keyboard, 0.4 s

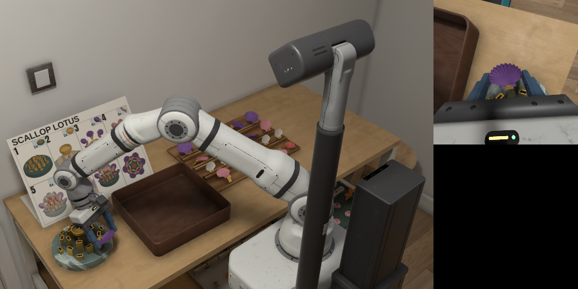R -326 1115 1080, 33 94 -12, -51 6 -86, 61. Base. Camera 1205, 0 59 81, 100 0 0

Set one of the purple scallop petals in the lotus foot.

> f8 x9
